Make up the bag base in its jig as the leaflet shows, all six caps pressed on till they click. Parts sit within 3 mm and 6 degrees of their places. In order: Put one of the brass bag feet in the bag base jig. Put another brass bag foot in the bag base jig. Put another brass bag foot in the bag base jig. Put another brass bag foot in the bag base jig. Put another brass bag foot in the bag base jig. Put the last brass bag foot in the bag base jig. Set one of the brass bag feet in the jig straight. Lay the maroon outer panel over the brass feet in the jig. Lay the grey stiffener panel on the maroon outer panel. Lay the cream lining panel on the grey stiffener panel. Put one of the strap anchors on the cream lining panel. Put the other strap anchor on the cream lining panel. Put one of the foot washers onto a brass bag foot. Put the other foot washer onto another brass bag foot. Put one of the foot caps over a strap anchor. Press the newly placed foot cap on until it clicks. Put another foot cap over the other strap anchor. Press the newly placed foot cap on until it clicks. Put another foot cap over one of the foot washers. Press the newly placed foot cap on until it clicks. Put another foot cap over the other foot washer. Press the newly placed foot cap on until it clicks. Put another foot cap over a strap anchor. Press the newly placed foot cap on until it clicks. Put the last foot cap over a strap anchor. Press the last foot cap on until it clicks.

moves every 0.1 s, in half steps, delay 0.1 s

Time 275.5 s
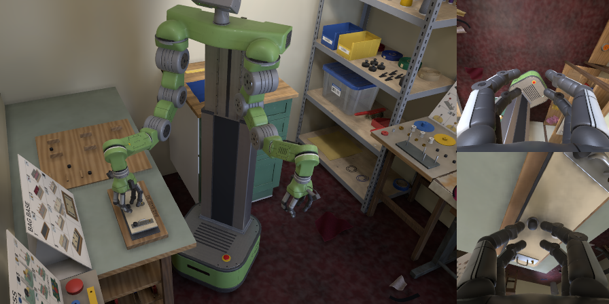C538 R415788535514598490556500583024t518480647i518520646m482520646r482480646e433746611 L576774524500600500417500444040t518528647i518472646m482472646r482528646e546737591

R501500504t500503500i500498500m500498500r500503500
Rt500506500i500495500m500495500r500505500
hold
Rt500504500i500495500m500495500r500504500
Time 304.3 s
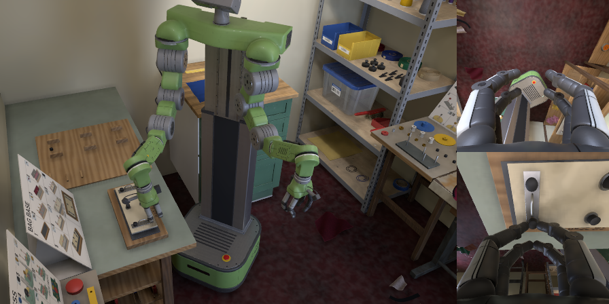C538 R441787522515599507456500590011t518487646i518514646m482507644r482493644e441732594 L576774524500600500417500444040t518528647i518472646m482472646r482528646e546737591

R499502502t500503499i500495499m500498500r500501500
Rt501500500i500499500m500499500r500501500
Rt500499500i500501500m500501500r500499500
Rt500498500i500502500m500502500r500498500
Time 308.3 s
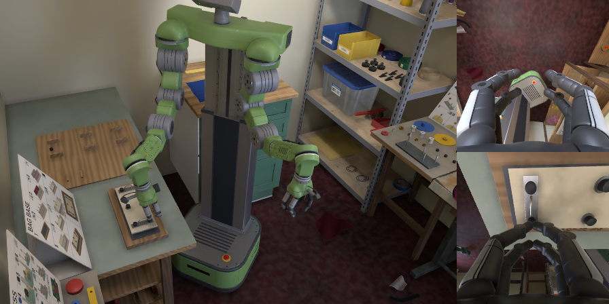C538 R440785522515599506456501590000t519493647i518506647m482506647r482493647e440732594 L576773525500600500417499444040t518528647i518472646m482472646r482528646e546737591

R499516504
R499506504
R499496504
R499488504
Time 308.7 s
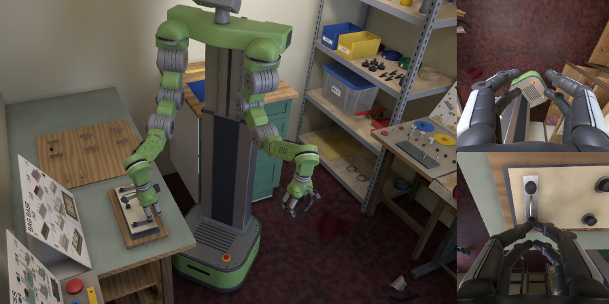C538 R440785522515599506456501590000t519493647i518507647m482506647r482493647e440732594 L576774524500600500417500444040t518528647i518472646m482472646r482528646e546737590

R499486504t500499499i500499499m500501499r500499499
Rt500492500i500508500m500508500r500492500
Rt500488500i500513500m500513500r500488500
Rt500489500i500513500r500489501
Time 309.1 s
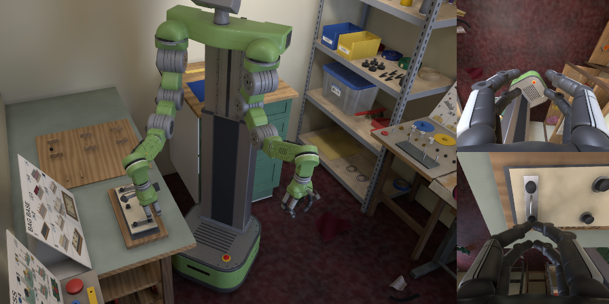C538 R440783522515599507456501590000t519491647i518507647m482508646r482491646e440731594 L576774524500600500417500444040t518528647i518472646m482472646r482528646e546737591

Rr500493500
hold
hold
R501502502m500501500
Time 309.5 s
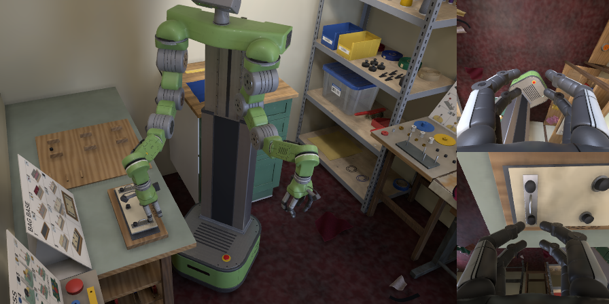C538 R440783522515599507456500590023t519480647i518520647m482519647r482481646e440731594 L576774524500600500417500444040t518528647i518472646m482472646r482528646e546737591

R501516504
R501528504
R501522504
hold
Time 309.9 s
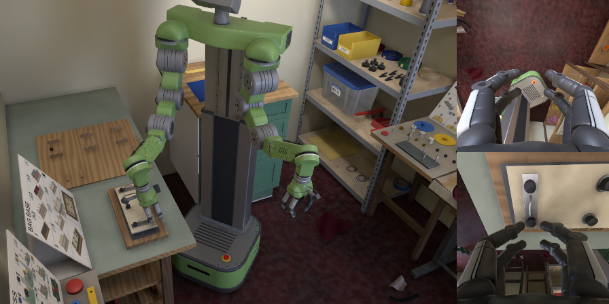C538 R440787522515599507456500590024t519480647i518520647m482520647r482480646e440732594 L576774524500600500417500444040t518528647i518472646m482472646r482528646e546737591

R499500502
Rt500503500i500497500m500497500r500502500
Rt500505500i500495500m500495500r500504500
Rt500505500i500495500m500495500r500504500
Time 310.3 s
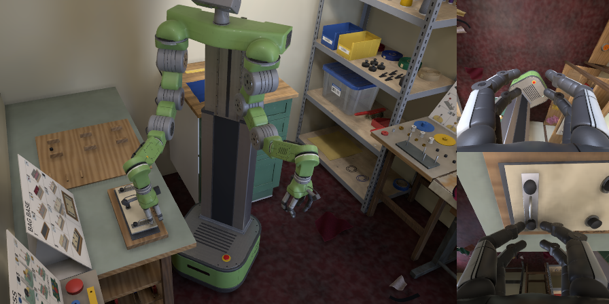C538 R440788522515599507456500590021t519481647i518519647m482519647r482481646e440733594 L576774524500600500417500444040t518528647i518472646m482472646r482528646e546737591

Rt500504500i500496500m500496500r500504500
Rt500502499i500498499m500498499r500501499
hold
hold
R499494504
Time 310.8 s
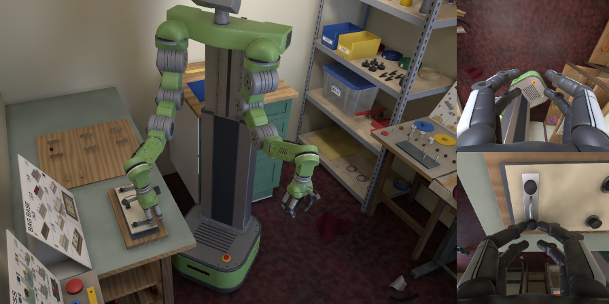C538 R440788522515599507456500590014t519484647i518515646m482514646r482485646e440733594 L576774524500600500417500444040t518528647i518472646m482472646r482528646e546737591

R499490502
R499490502i500499500r500501501
Rr500501500
hold
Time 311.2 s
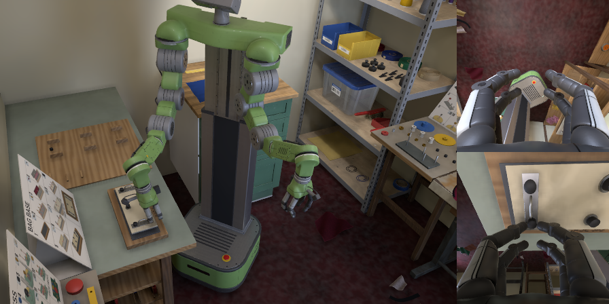C538 R440787522515599507456500590014t519484646i518514646m482514646r482484646e440733594 L576774524500600500417500444040t518528647i518472646m482472646r482528646e546737591

Rt500502500m500499500
hold
Rt500500499i500501500m500501500r500499500
Rt500497500i500504501m500504501r500496501
Rt500495500i500506501m500506501r500495501
hold
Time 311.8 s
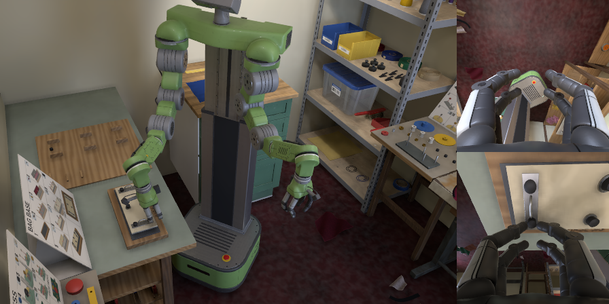C538 R440787522515599507456500590015t519484646i518515646m482515646r482484646e440733594 L576774524500600500417500444040t518528647i518472646m482472646r482528646e546737591

hold
Rm500502500
R501488502
R499478502
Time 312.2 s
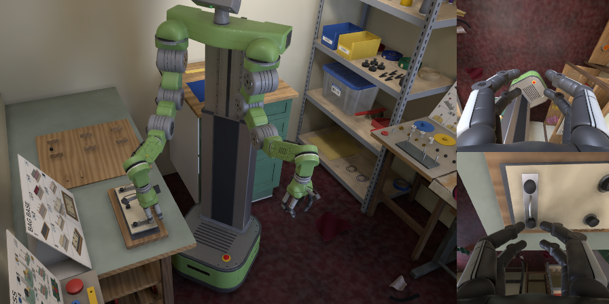C538 R440787522515599507456500590023t519480646i518520647m482520647r482480646e440733594 L576774524500600500417500444040t518528647i518472646m482472646r482528646e546737591

R492474508499502498500
R484476517499508498500i500501500r500499500
R469480530500516500500
R454486542500524500500
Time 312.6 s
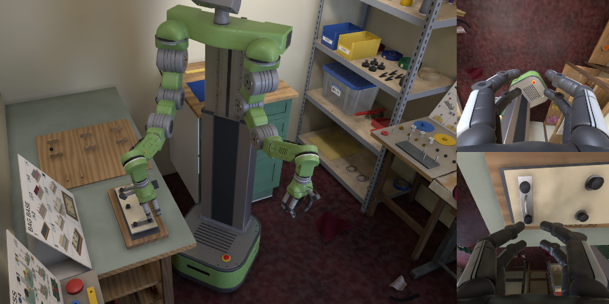C538 R438781524516599506459501591024t519480646i518520647m482520647r482480646e440731596 L576774524500600500417500444040t518528647i518472646m482472646r482528646e546737591

R442492552500530500500
R437494555502534499500
R436496553502534499500
R437498551502536499500
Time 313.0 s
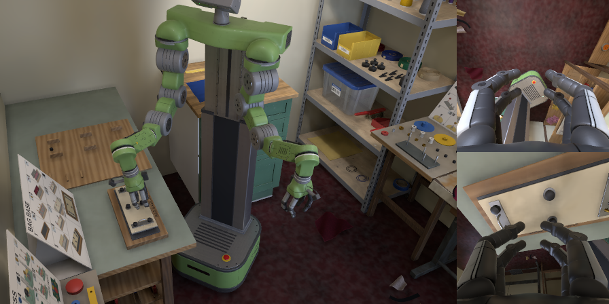C538 R426780535517598502481502598024t519480646i518521647m482520647r482480646e436734605 L576774524500600500417500444040t518528647i518472646m482472646r482528646e546737591

R439498548502536501500
R438498546502536501500
R440500546502536499500
R442500545500536500500
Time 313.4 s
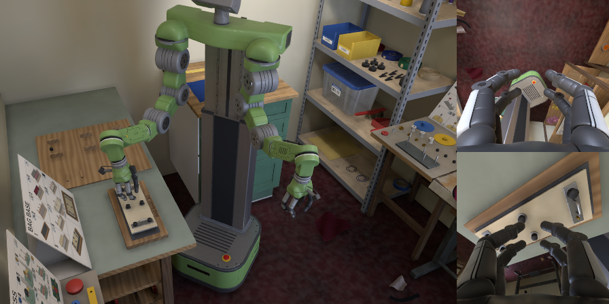C538 R413779544517598498507501600024t519480646i518521647m482520647r482480646e433737613 L576774524500600500417500444040t518528647i518472646m482472646r482528646e546737591

R444500543500534500500
R443500541502534499500
R443500541502536501500
R443500541502536501500
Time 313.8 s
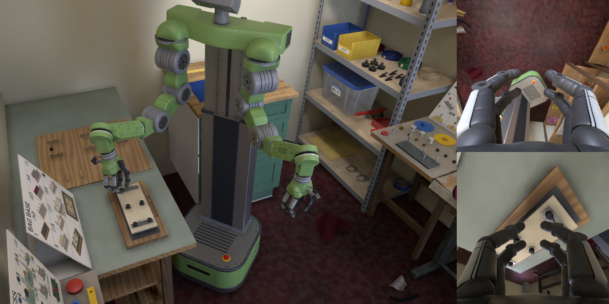C538 R401779553517598494533501594024t519480646i518521647m482520647r482480646e430739619 L575774524500600500417500444040t518528647i518472646m482472646r482528646e546737591

R443498541500534500500
R443498541500534500500
R443500541500536500500
R443500541501536502500
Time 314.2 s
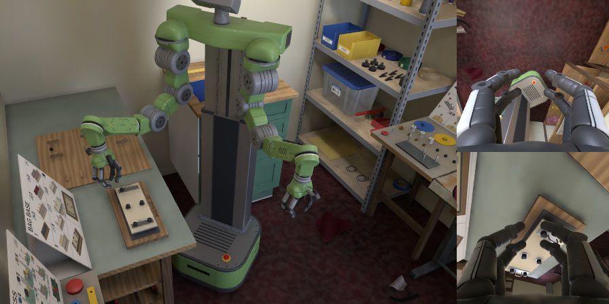C538 R389779561515598490556500583024t519480646i518521647m482520647r482480646e427741624 L575774524500600500417500444040t518528647i518472646m482472646r482528646e546737591

R442498539501536502500
R443500541502536499500
R441500542502536499500
R441500542501534502500
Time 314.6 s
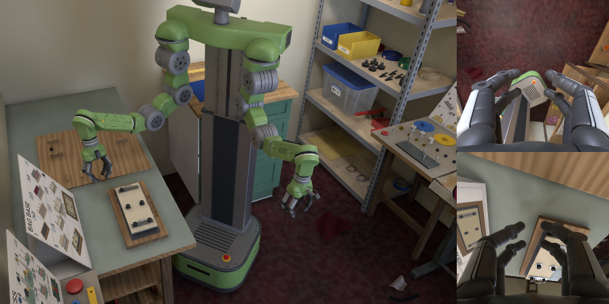C538 R376780570512598487576500565024t519480646i518521647m482520647r482480646e424742627 L575774524500600500417500444040t518528647i518472646m482472646r482528646e546737591

R440498544501534502500
R438498546500536500500
R438498546500536500500
R438500546501536502500
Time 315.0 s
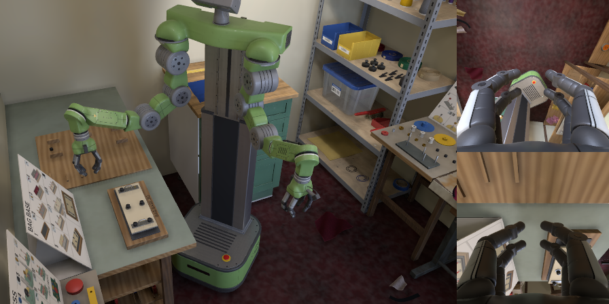C538 R363780579508598484590500543024t519480646i518521647m482520647r482480646e419743629 L575774524500600500417500444040t518528647i518472646m482472646r482528646e546737591

R437498549501536502500
R435498550500536500500
R434498552500534500500
R432500554501534502500
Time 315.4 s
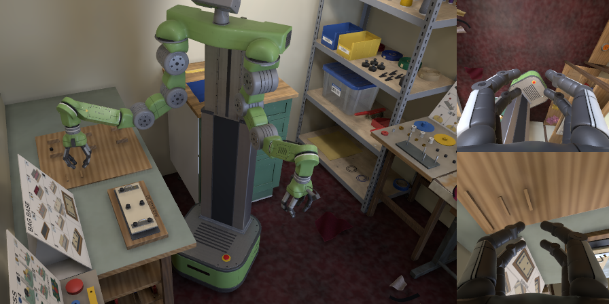C538 R349780589504598483598500518024t519480646i518521647m482520647r482480646e413743631 L575774524500600500417500444040t518528647i518472646m482472646r482528646e546737591

R429498559501536502500
R428498562501536502500
R426498562501536502500
R425498565500536500500
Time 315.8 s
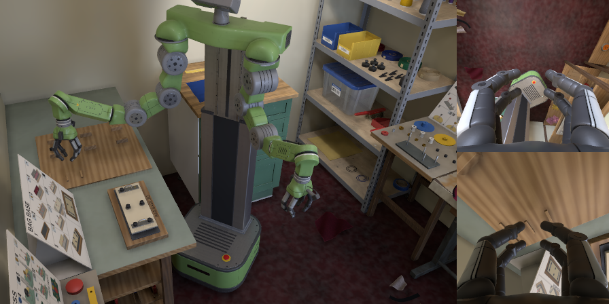C538 R334780601499598482600500492024t519480646i518521647m482520647r482480646e405742634 L575773524500600500417500444040t518528647i518472646m482472646r482528646e546737591

R423498567500536500500
R424500569501534502500
R423502572501534502500
R423504572501532502500
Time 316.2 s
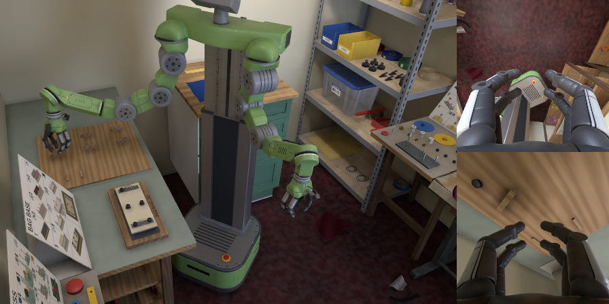C538 R317780615495598483594499467024t519480646i518521647m482520647r482480646e395738638 L575773524500600500417500444040t518528647i518472646m482472646r482528646e546737591

R424510571501530502500
R428518568501528502500
R438524561501524504500
R453526548501518504500
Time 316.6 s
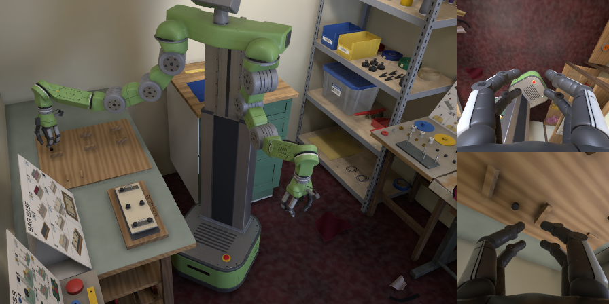C538 R301783630492599485585499447024t519480646i518521647m482520647r482480646e383731644 L575773524500600500417500444040t518528647i518472646m482472646r482528646e546737591

R473526528501512502500
R487520512
R497512505
hold
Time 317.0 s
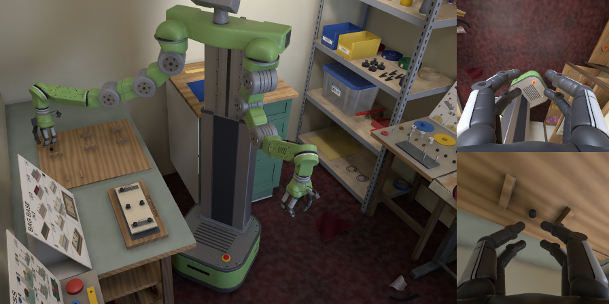C538 R295789636491599486581499441024t519480646i518521647m482520647r482480646e378727647 L575773524500600500417500444040t518528647i518472646m482472646r482528646e546737591

R504498499501500502500
hold
hold
R502498501
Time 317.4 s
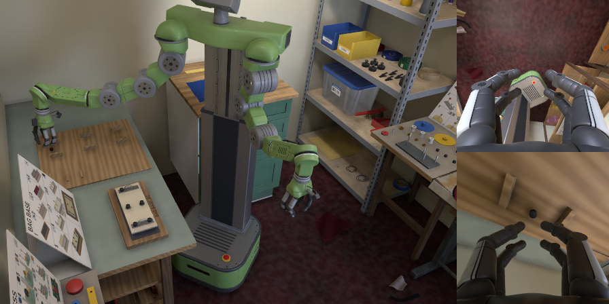C538 R295789636490599486581500441024t519480646i518521647m482520647r482480646e378727647 L575773524500600500417500444040t518528647i518472646m482472646r482528646e546737591

hold
R504498501
hold
Re504488501
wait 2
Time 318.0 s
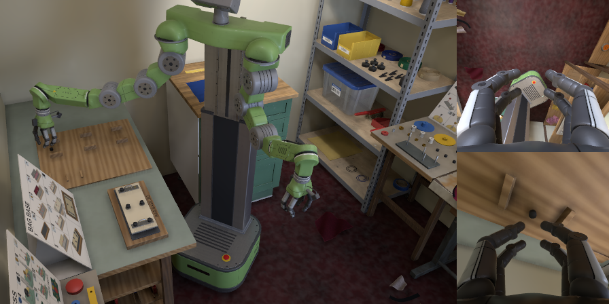C538 R295789636490599486581500441024t519480646i518521647m482520647r482480646e379727647 L575773524500600500417500444040t518528647i518472646m482472646r482528646e546737591

hold
R504506501
R505518503500502500500
R503526503
R502528501
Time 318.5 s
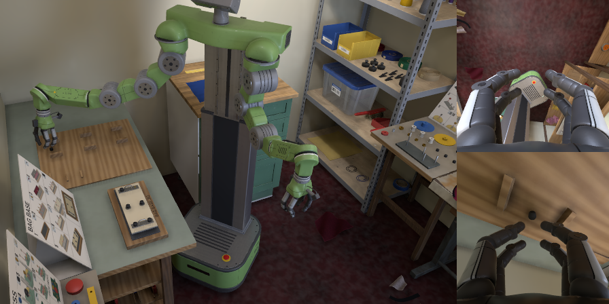C538 R295791636490599486581500441024t519480646i518521647m482520647r482480646e379728647 L575773524500600500417500444040t518528647i518472646m482472646r482528646e546737591

R502526501
R502522501
R502514501
R502508499
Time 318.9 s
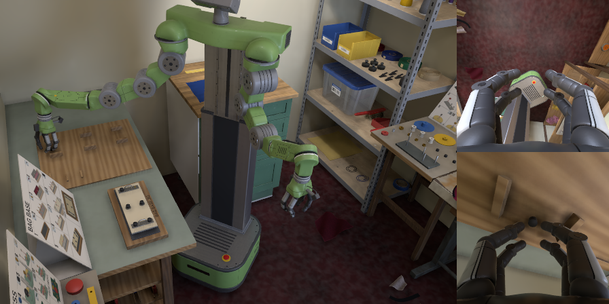C538 R295797636490599486581500441024t519480646i518521647m482520647r482480646e378728647 L575773524500600500417500444040t518528647i518472646m482472646r482528646e546737591

hold
hold
Rt500502500i500497500m500497500r500502500
R502498501t500505500i500494500m500495500r500508500
Rm500495500r500510500
